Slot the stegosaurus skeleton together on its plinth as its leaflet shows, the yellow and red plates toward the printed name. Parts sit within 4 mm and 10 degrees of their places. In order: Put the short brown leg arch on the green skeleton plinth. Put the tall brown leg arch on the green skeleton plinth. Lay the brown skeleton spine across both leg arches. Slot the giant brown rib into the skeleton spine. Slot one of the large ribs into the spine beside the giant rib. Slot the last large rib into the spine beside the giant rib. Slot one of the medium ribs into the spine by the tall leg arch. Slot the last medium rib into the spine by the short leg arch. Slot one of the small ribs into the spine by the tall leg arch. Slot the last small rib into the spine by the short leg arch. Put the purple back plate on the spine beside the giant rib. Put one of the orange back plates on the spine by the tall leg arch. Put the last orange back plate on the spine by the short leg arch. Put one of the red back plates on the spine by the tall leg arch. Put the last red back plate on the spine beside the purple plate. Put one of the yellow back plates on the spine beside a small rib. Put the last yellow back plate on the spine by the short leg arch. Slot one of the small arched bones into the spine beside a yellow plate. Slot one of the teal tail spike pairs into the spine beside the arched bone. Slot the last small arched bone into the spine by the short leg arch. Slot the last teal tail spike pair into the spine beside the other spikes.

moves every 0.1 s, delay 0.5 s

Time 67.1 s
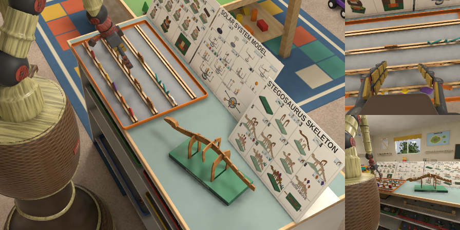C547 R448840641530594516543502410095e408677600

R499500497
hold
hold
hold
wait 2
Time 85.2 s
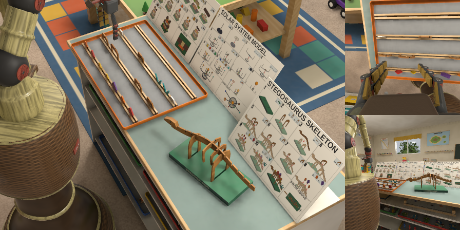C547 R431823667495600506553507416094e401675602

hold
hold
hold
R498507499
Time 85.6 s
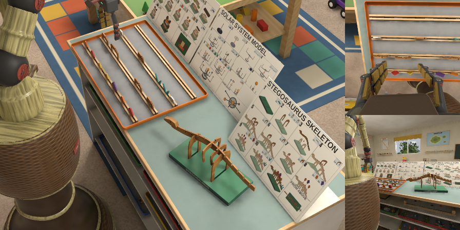C547 R432823666500600501553501415094e400676603

R498517499
R497528499
R498532499500501500500
R498527499
R498519499
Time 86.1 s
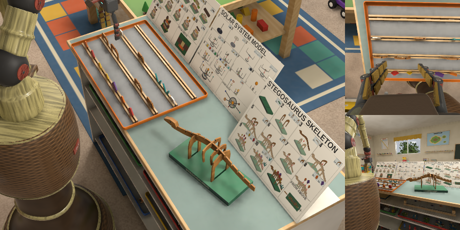C547 R432824666500600501553501415094e401676604

R498510499
R498506499
R499501499
hold
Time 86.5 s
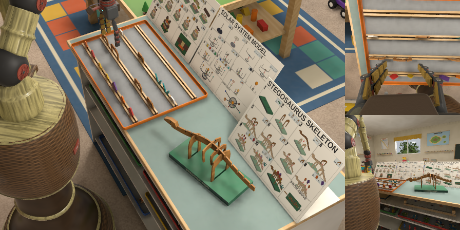C547 R432837667500600500552500415094e404683610

hold
hold
hold
hold
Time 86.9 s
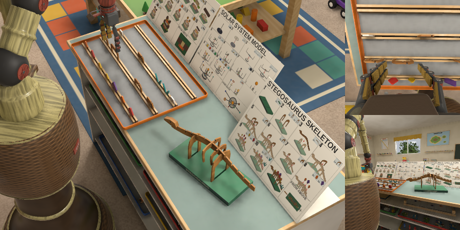C547 R431841666500600501552501415094e405686612

hold
R499502499499500500500
R499506498499499499500
R499512498
R499516499500500500500
R500516499
R500513499
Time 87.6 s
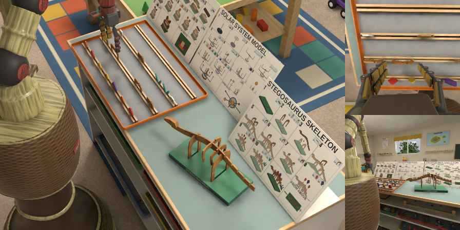C547 R432841666500600500553500415094e405686612

R499510499
R498507499
hold
R499499499
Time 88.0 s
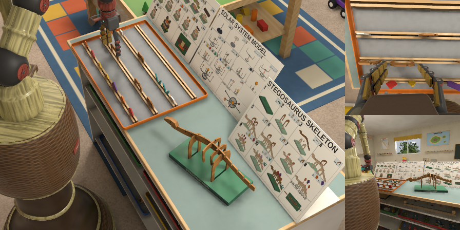C547 R432848666500600499553500415094e406690616

R499498499500500500474
hold
hold
hold
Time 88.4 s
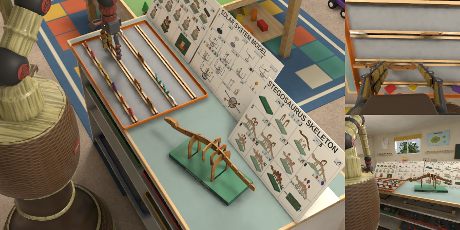C547 R432851666500600500553500415094e407693617

hold
hold
hold
hold
hold
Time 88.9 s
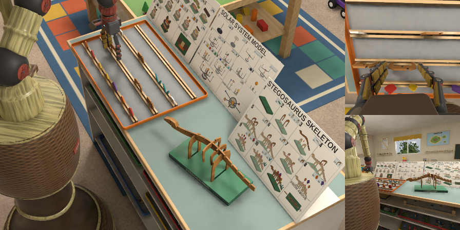C547 R432851666500600499553500415092e407693617

hold
hold
hold
R499490499
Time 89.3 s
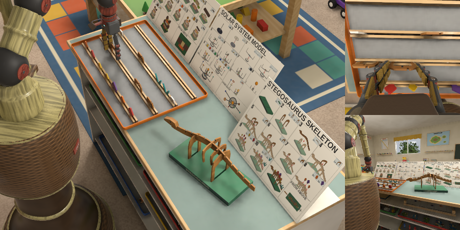C547 R432851666500600499553500415079e407693617

R500480498
R502471495500501499500
R506469488500503500500
R514474477500506500500
R521481465500509500500
